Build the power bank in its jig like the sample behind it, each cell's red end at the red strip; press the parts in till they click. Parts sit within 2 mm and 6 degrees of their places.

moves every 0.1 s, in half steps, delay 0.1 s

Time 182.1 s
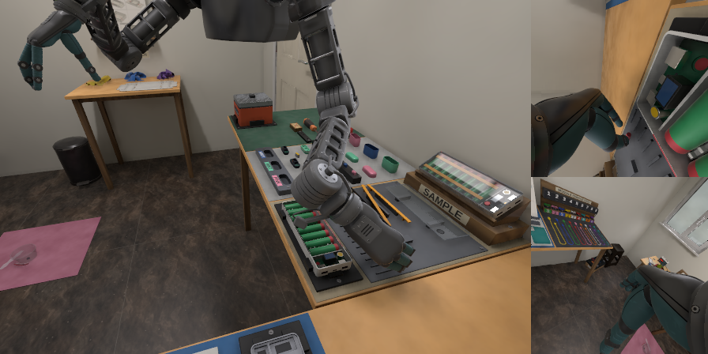C532 R390530399500600499432500427096t515488623i521606624m504606625r487607622e378526492 L571603334569566528463500593009t515470625i515437626m506457575r490460566e556553430

L515514506
L511510505
L508508502t500494500i500505500
hold
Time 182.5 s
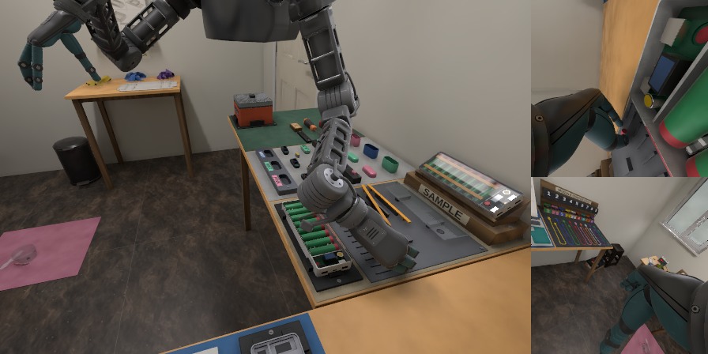C532 R390530399500600499432500427096t515488623i521606624m504606625r487607622e378526492 L574605336569566528462500592008t515469625i515437626m506457575r490460566e556553431

L501504502t501494500i501506500
Lt501496499i501504499m500500499r500500499e507496498
Lt501497499i501504499m500500498r500500498
Lt501497499i501504499
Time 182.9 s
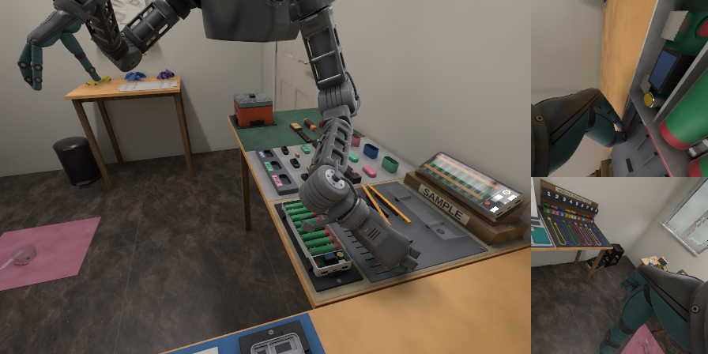C532 R390530399500600499432500427096t515488623i521606624m504606625r487607622e378526492 L574605335569566528462501592000t515463625i516441626m506457574r490460566e557552430

L499504504m500500498r500500498
hold
L499502504t500498500
L499500504m500500499
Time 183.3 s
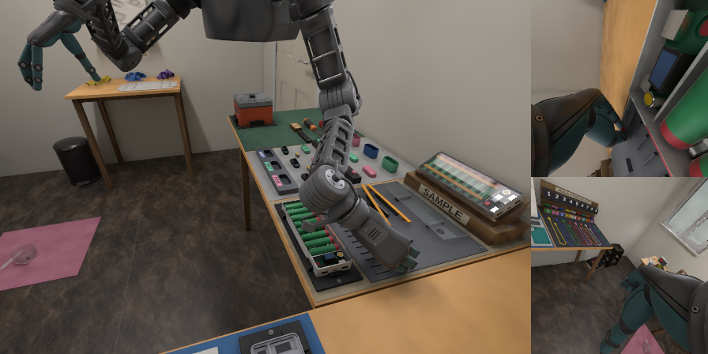C532 R390530399500600499432500427096t515488623i521606624m504606625r487607622e378526492 L574605335569566528462501592000t515463624i516441626m506456572r490460563e557552430

L500498502
L500494502
L500486500
L500480500
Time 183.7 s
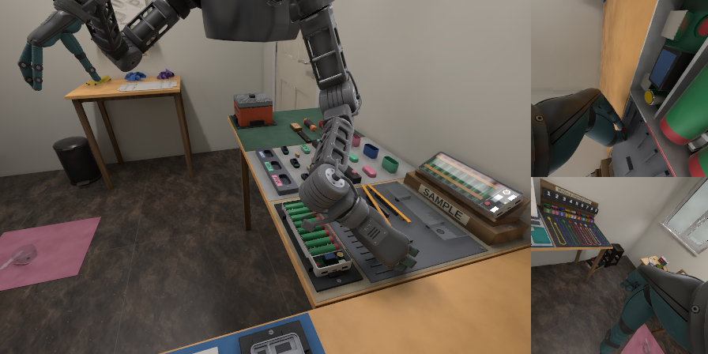C532 R390530399500600499432500427096t515488623i521606624m504606625r487607622e378526492 L574604336569566528462500592000t515463625i516442626m506456571r490460563e558552431

L496464499t500498499
L488450497499500504500
L464454497494500517500i500502499
L439466497487502536500t500497499
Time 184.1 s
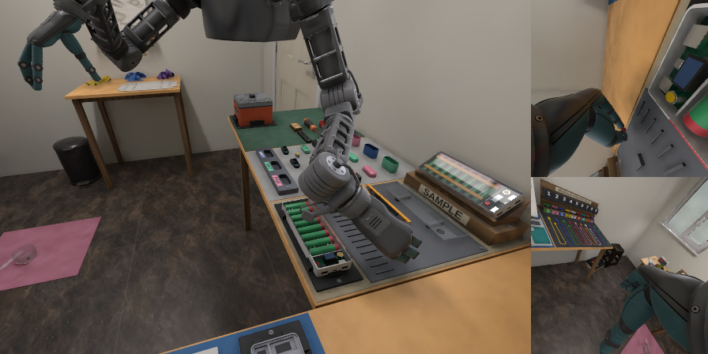C532 R390530399500600499432500427096t515488623i521606624m504606625r487607622e378526492 L572596336567568528462500593000t515463625i516442626m506456571r490460563e558552432

L428482500478504562500
L432492501468506583500e503502563
L435498502466506594500e538484568
L436498500465506598500e562470565
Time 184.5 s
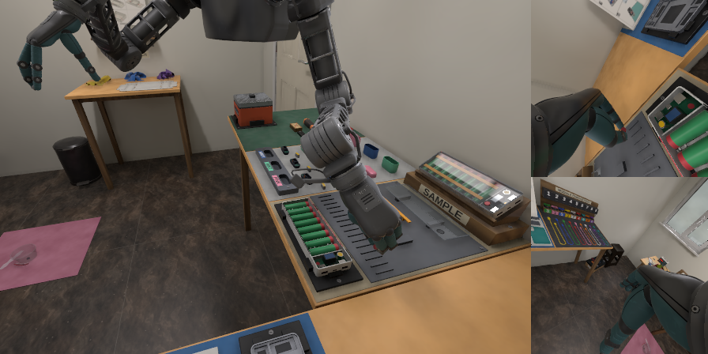C532 R390530399500600499432500427096t515488623i521606624m504606625r487607622e378526492 L555594335527596510466500594000t515463624i516442625m506456571r490460563e559552443

L434500500466506599500e559466560
L438502501469506597500e557460550
L450506502474504584500e545466532
L465510499481504567500e533474515
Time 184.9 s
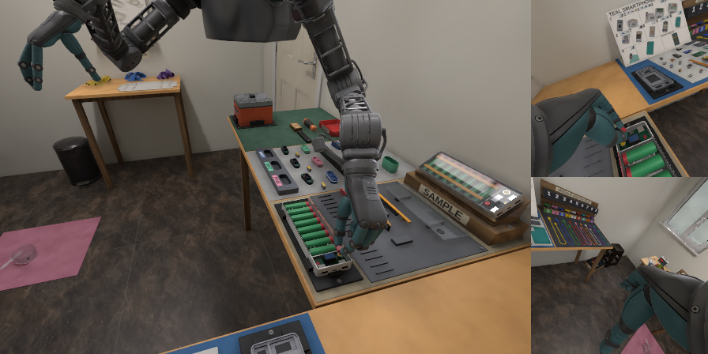C532 R390530399500600499432500427096t515488623i521606624m504606625r487607622e378526492 L539594334458590487471500596000t515463624i516442625m506456571r490460563e570545454

L478512498487502542500e520486503
L492510498493498519500
L498508500
L500504500500500502500
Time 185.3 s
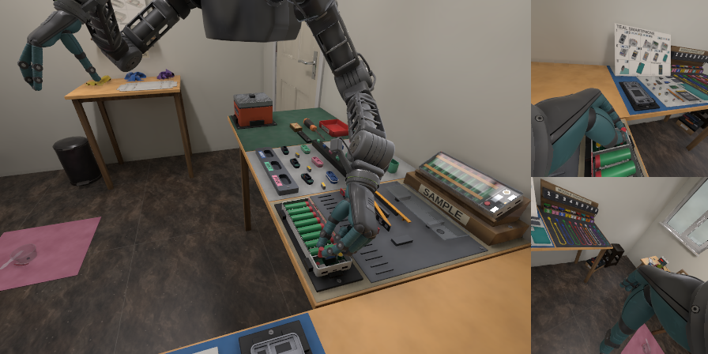C532 R390530399500600499432500427096t515488623i521606624m504606625r487607622e378526492 L534595333437575481471500596000t515463624i516442625m506456571r490460563e572543454

hold
L500500500
hold
hold
hold
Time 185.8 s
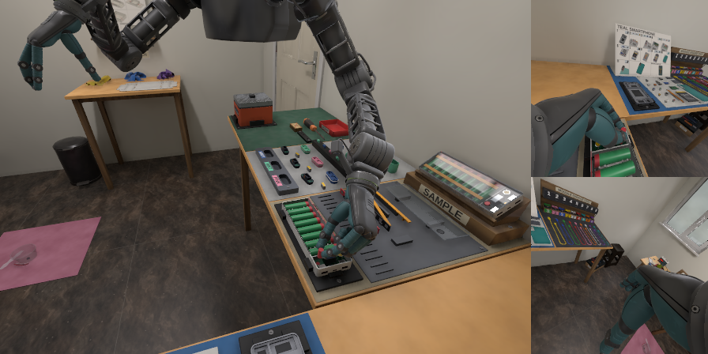C532 R390530399500600499432500427096t515488623i521606624m504606625r487607622e378526492 L534596333436575481472500596000t515463624i516442625m506456571r490460563e573543454

L500510502
L497520503498502500500
L497522503
L500518502
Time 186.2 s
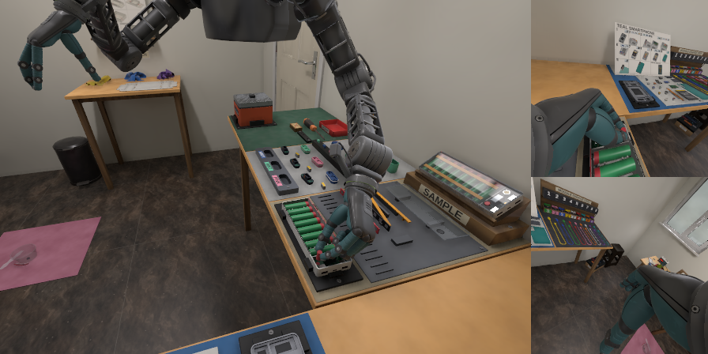C532 R390530399500600499432500427096t515488623i521606624m504606625r487607622e378526492 L534599333436575481472501596000t515463624i516442625m506456571r490460563e573543454

L500512500
L500510500t501498500
L500506500t500499500i500501500
Lt500501500i500499500
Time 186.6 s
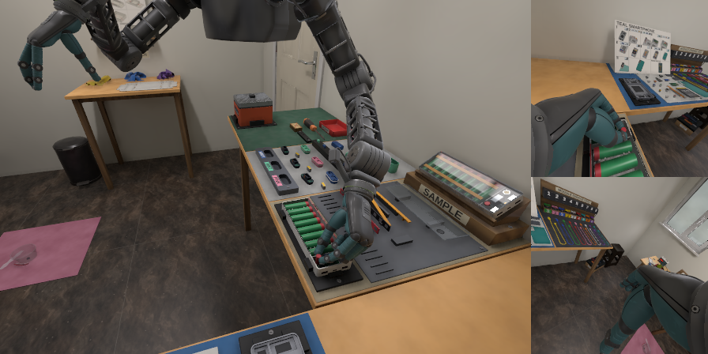C532 R390530399500600499432500427096t515488623i521606624m504606625r487607622e378526492 L534601333436575481472501596000t515463625i516442625m506456571r490460563e573543453

L500492500t500503500i500496500
L498482500501500496500t499500500i500499500
L496476499505500487500t500504500i500497500
L495480495508502477500t500515500i499486500m500500502r500500501
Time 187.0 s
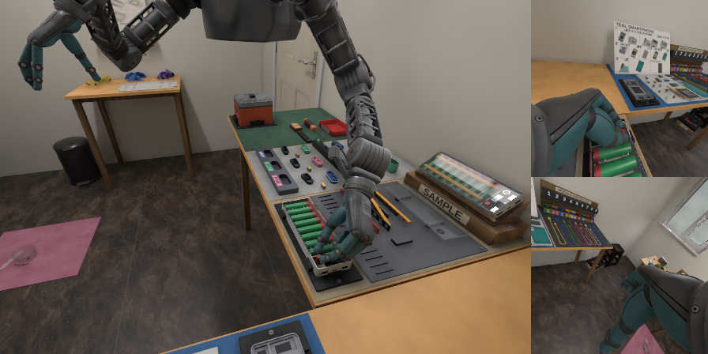C532 R390530399500600499432500427096t515488623i521606624m504606625r487607622e378526492 L533598334439577482473501596002t515465625i516440625m506456571r490460563e571544454

L497488481513502466500t500527500i499474500r500500502
L501492465515500458500t500534500i499466500m500500502r500500502
L501492457515500456500t500527500i500475500
L501496457518500455500m500500501r500500501
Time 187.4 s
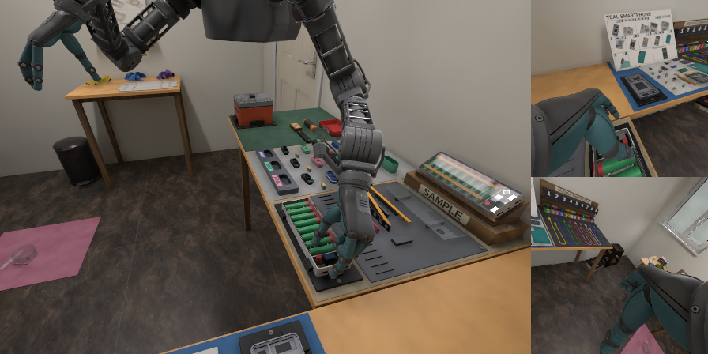C532 R390530399500600499432500427096t515488623i521606624m504606625r487607622e378526492 L534596328463593491473499596055t515500625i515404626m506456574r490460565e567548445

L501500457518500455500t500505499
L500502459515500456500
L501504473513500464500
L499506487511502474500
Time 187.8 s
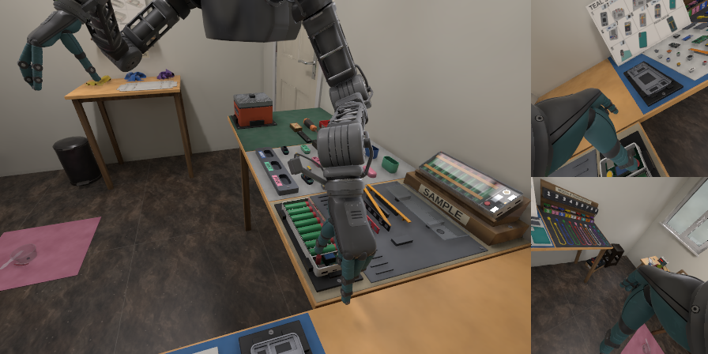C532 R390530399500600499432499427096t515488623i521606624m504606625r487607622e378526492 L536597320493600503472495596061t515505625i515401626m506456574r490460566e564549429

L499506498506502485500
hold
L500500500
hold
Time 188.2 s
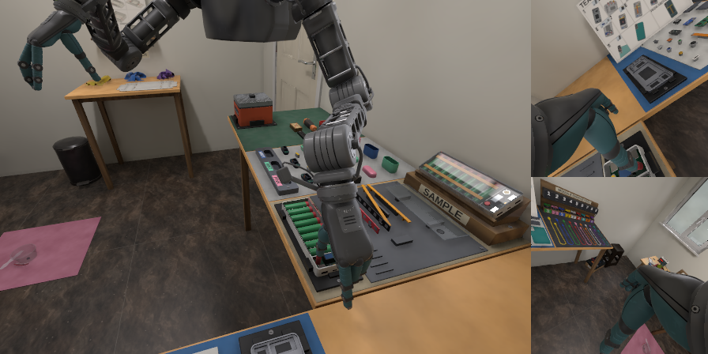C532 R390530399500600499432500427096t515488623i521606624m504606625r487607622e378526492 L536597320499600505472495596062t515505624i515401626m506456574r490460566e564549426

hold
L500502502
L500508502
L500516502
L500522502e500500500
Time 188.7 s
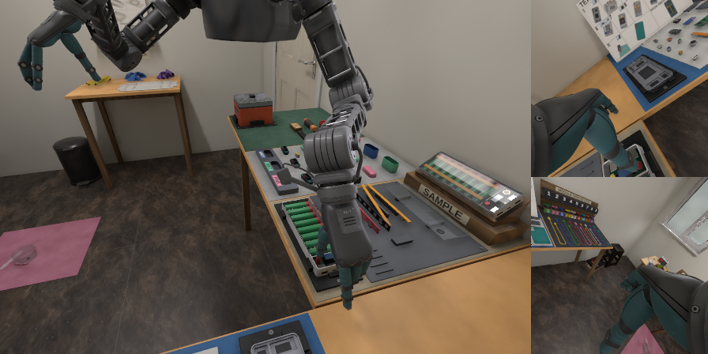C532 R390530399500600499432500427096t515488623i521606624m504606625r487607622e378526492 L536599320499600505472495596062t515506624i515401626m506456574r490460566e563549427

L500530502
L501538504
L499536510t502495502
Lt503491503
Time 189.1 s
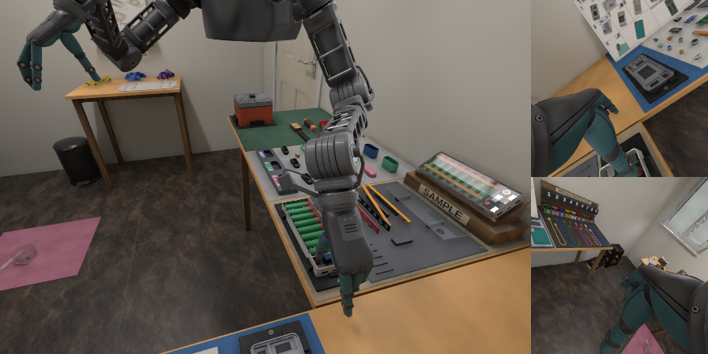C532 R391530398500600499432499427096t515488623i521606624m504606625r487607622e378526492 L536600318498600506472493596071t513514622i515401626m506456574r490460566e563549425

Lt504488504
Lt504486504
L499528518t504485504
L497518518t504483503
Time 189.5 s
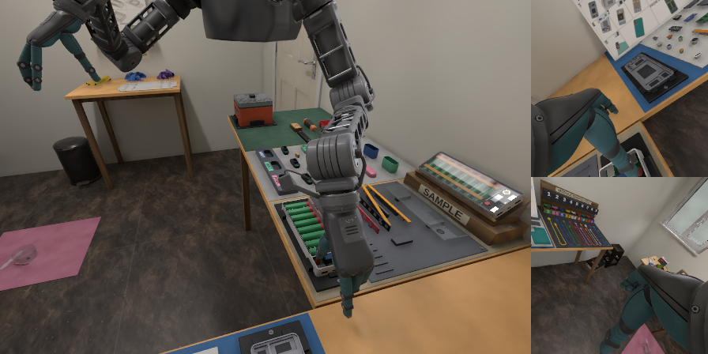C532 R391530398500600499432500427096t515488623i521606624m504606625r487607622e378526492 L536600318498600508472492596068t513512623i515401626m506456574r490460566e563548424

L498502516t505483503
L499480512t504485502
L499460504
L500466498t501498500
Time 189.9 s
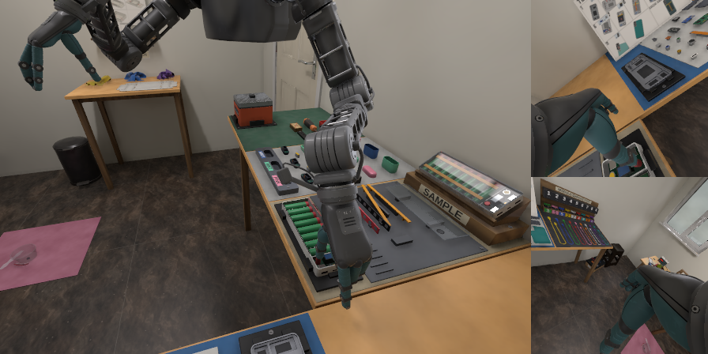C532 R390530399500600500432500427096t515488623i521606624m504606625r487607622e378526492 L535596320499600507472493596052t517496626i515401626m506456574r490460566e564548426

L500484498t498508499
Lt498509499
Lt498507499
hold
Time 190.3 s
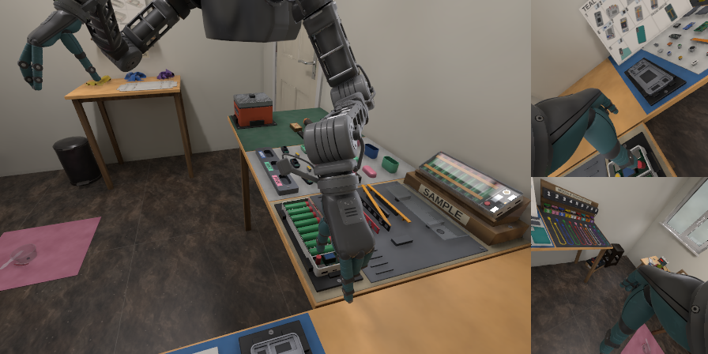C532 R390530399500600499432500427096t515488623i521606624m504606625r487607622e378526492 L535594320499600505472495596061t516504625i515401626m506456574r490460566e565548426

Lt499503500i501499500m500500505
Lt500504499i504496499m499495522
Lt500505499i507495499m498477542
Lt500505499i507495499m499446543
Lt500504499m500445526
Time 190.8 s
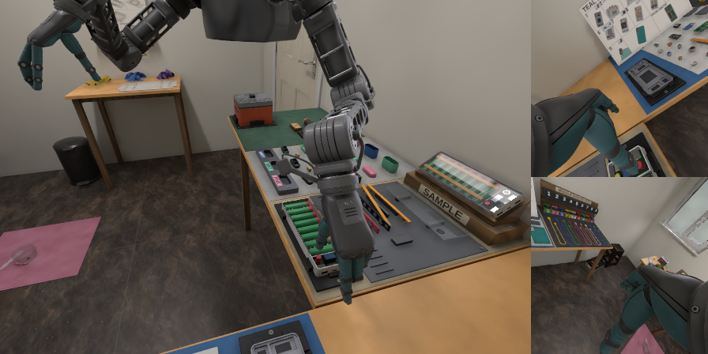C532 R390530399500600499432500427096t515488623i521606624m504606625r487607622e378526492 L535594320499600505472495596074t515510624i521398626m504444610r490460566e565548426

Li502497499m502465506
Lm502485500
Lm501494500
hold
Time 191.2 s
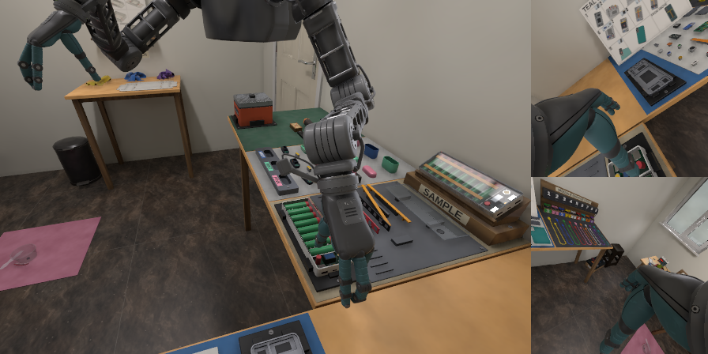C532 R390530399500600499432500427096t515488623i521606624m504606625r487607622e378526492 L535594320499600505472495596096t515512623i524395624m506395626r490460566e565548426

Lt500497501i500501501m500500499
L505500505500504500500t500484501i500512501m500512499
L509500515500514500500i500513501
L517502531500528500500t500488500i500512500m500512500
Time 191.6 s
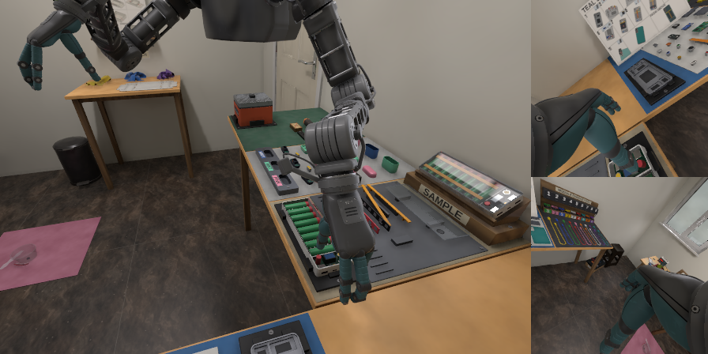C532 R390530399500600499432500427096t515488623i521606624m504606625r487607622e378526492 L536594321500600505476495597079t515499625i524406626m506404625r490460566e566547428

L525502546498542500500t500489500i500511500m500513501
L533500558498550500500t500486500i500511500m500512500
L536500567500552502500t500486500i500511500m500512500
L536500569500552502500t500489500i500511500m500512500e579428555
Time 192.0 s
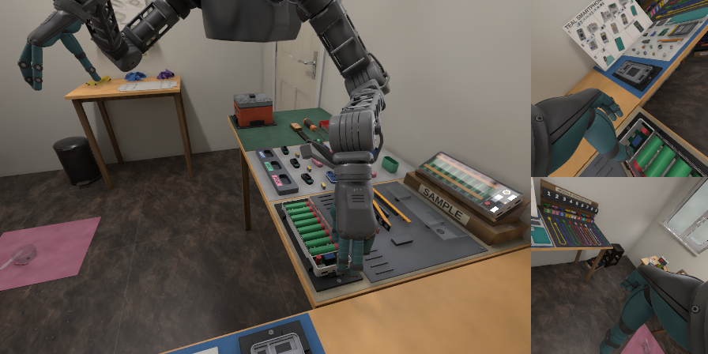C532 R390530399500600499432500427096t515488623i521606624m504606625r487607622e378526492 L543594333501600504511496599050t515484624i524419626m506418625r490460566e581538439

L536500569498552501500t500491500i500512500m500512500
L536500569500552502500t500491500i500512500m500512500e558426546
L538500570500552502500t500491500i500513500m500512500e535446550
L538500570500552502500t500491500i500506500m500505500e517464554
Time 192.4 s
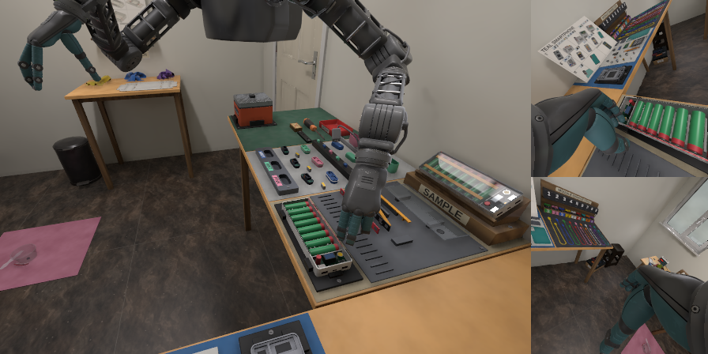C532 R390530399500600499432500427096t515488623i521606624m504606625r487607622e378526492 L550594348502600502548497588024t515473625i524435626m506434626r490460566e593523450

L536500569498552501500t500496500i500505500m500505500e505476553
L536500569498552501500m500501500e495490550
L536500569500552502500t501491497i499507498m500506498r500500499e486504548
L536502567500552502500t500498499i500502499m500501499r500501500e477516542
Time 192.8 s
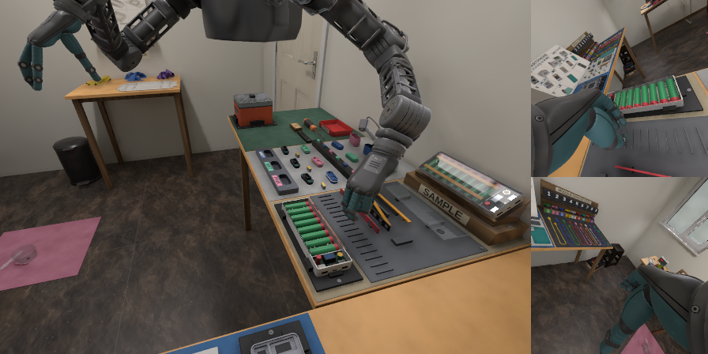C532 R390530399500600500432500427096t515488623i521606624m504606625r487607622e378526492 L558594363501600500577499563012t515467624i523441625m506439625r490460566e592521461

L535506565500554502500t501491497i499504498m500505498r500500499e473520532
L529510555500548502500t501486496i499506498m500506498r500500497e474524520
L521516540500538500500t501484494i499507497m500507497e479524509
L512518524500526500500t501490496i499505498r500500497e483522502
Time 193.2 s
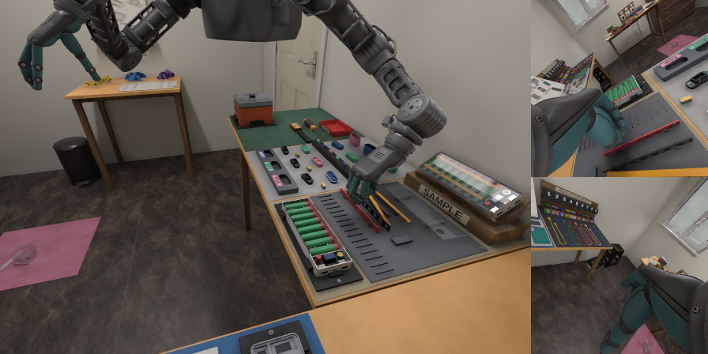C532 R390530399500600499432500427096t515488623i521606624m504606625r487607622e378526492 L564596375500600499594500534000t516455621i523446623m506445622r490460563e587525467

L505514512500514500500t499512504i501494502m500494503r500500503e486520498
Le490514498
L500504500
hold
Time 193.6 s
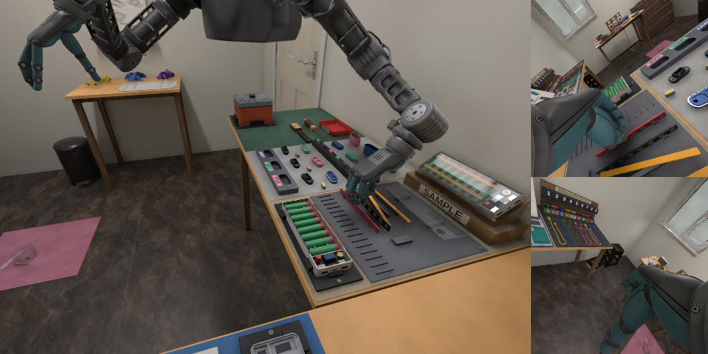C532 R390530399500600499432500427096t515488623i521606624m504606625r487607622e378526492 L565598377500600499596501528010t515465624i524440625m506440625r490460566e584528467

hold
hold
L500510500502500499500
L502520500
L502522499
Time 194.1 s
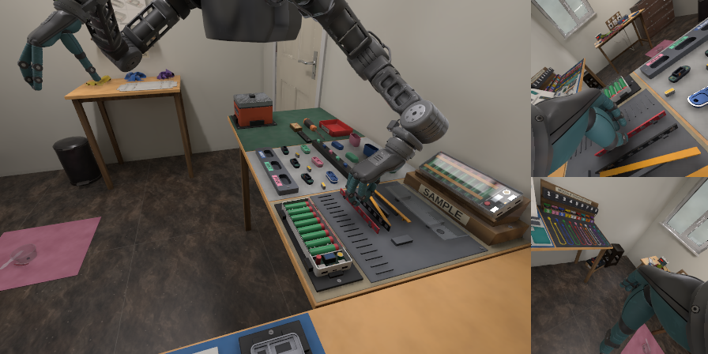C532 R390530399500600499432500427096t515488623i521606624m504606625r487607622e378526492 L565599377500600500596500528012t515466624i524440625m506440625r490460566e584529466

L500522500
L500516500
L500510502t500494500i500505500m500505500
L500506500
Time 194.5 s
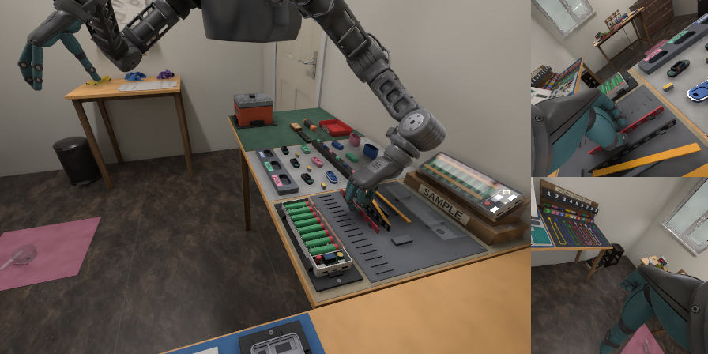C532 R390530399500600499432500427096t515488623i521606624m504606625r487607622e378526492 L565603376500600500596500528012t515466625i524440625m506440625r490460566e584530465

Lt500494500i500505500m500505500
Lt500495500i500505500m500505500
Lt500496500i500505500m500505500
Lt502479491i498509496m499509495r500500499
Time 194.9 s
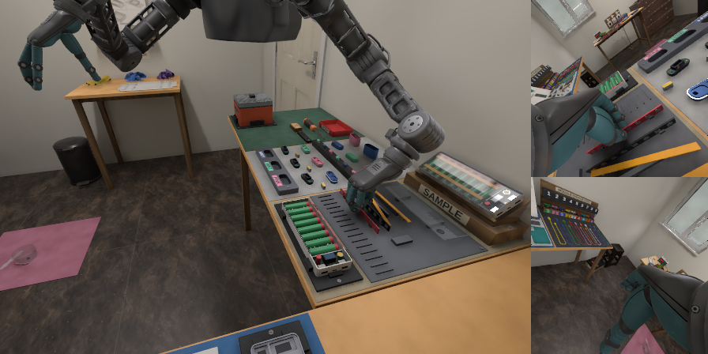C532 R390530399500600499432500427096t515488623i521606624m504606625r487607622e378526492 L565604376500600500596500528000t515461625i524446626m506446626r490460566e584530465

Lt506460476i495518490m498518488r500500497
L502500500t510449459i493526483m498525481
L500490500t509451462i493526484r500500497
L498478500t509451462i492527484m497526481r500500497
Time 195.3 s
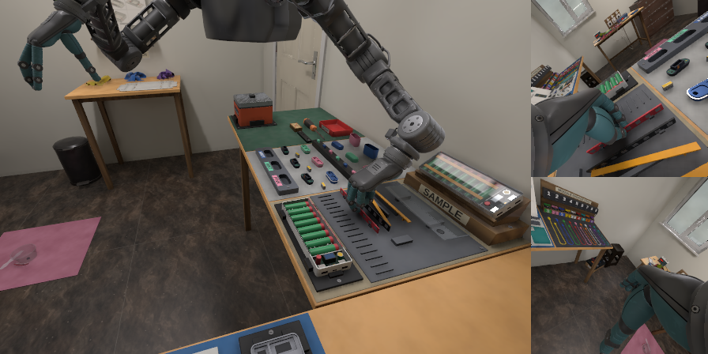C532 R390530399500600499432500427096t515488623i521606624m504606625r487607622e378526492 L565604376500600500596500528000t515457624i524446625m506446625r490460563e584530465

L489462493t509452463e497500503
L473454485i493528484m498526482r500500497e484516498
L446464468e482526481
L423482453500500502500r500499497e487530462
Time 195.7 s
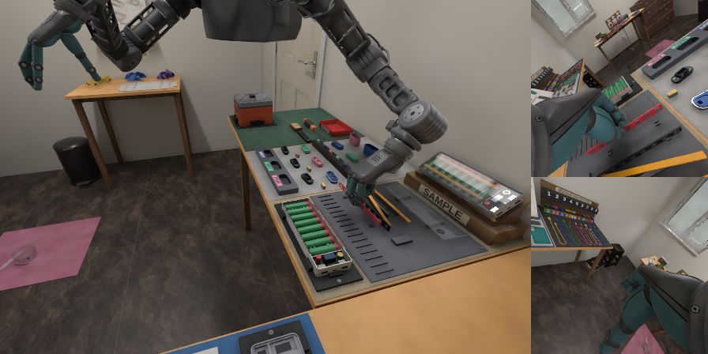C532 R390530399500600499432500427096t515488623i521606624m504606625r487607622e378526492 L561595374501600500596499528000t515457623i524446625m506446625r490460560e582532464

L416492448499502504500
L420498451499500506500
L434500460r500499498
L452504471497500503500
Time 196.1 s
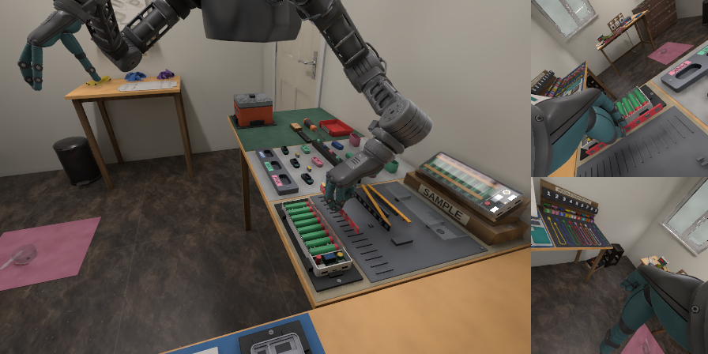C532 R390530399500600499432500427096t515488623i521606624m504606625r487607622e378526492 L544594363498600500596502528000t515457623i524446625m506446625r490459557e579538454

L471506482
L487508493
hold
hold
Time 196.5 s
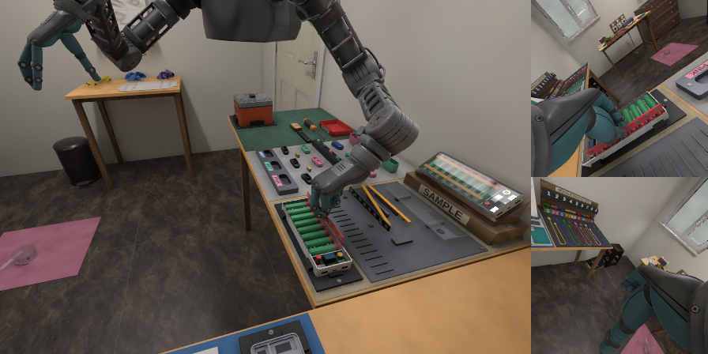C532 R390530399500600499432500427096t515488623i521606624m504606625r487607622e378526492 L539595360497600498596503527000t515457623i524446625m506446625r490458556e578540452

L500500500
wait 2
L504508499499500512500
L506514500500502523500
L506514501499502518500
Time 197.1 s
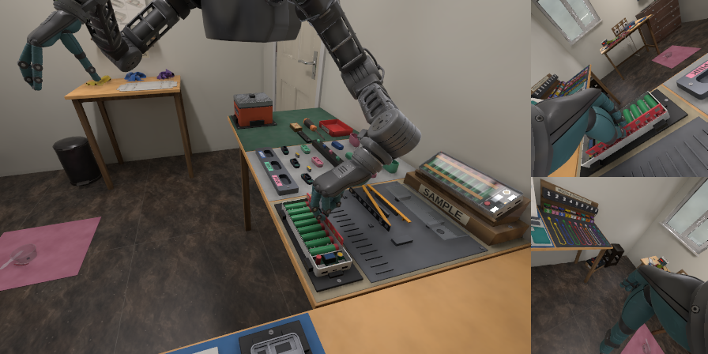C532 R390530399500600499432500427096t515488623i521606624m504606625r487607622e378526492 L539597360489599498596511527000t515457623i524446625m506446625r490458556e577541452

L504508501
L501504502
L503502503
L503506503
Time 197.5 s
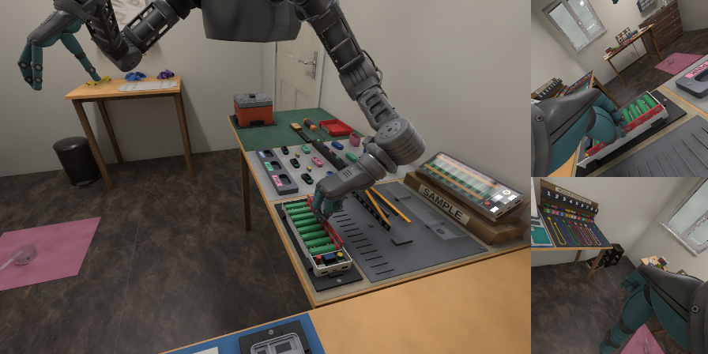C532 R390530399500600499432500427096t515488623i521606624m504606625r487607622e378526492 L539598360485599498595515526000t515457623i524446625m506446625r490458556e576541453

L501508502t506461475i494522488m498521487r500499500
L500508500t502485494i498508497m500508496
Lt500501500i500499500m500499500r500501500
L500498500t500503500i500497500m499497500r500501500
